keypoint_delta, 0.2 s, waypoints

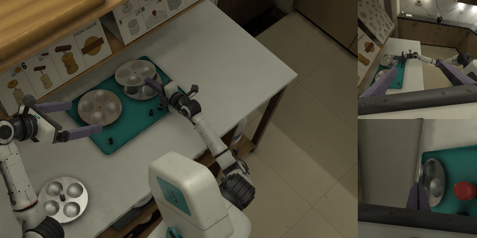R 31 1631 1177, -64 33 70, 22 94 -24, 2. L -160 1187 721, 69 50 52, 69 -27 -67, 128. Base. Camera 2466, 8 85 52, 100 -10 0

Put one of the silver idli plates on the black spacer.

R500499499500500500498491503 L500500500
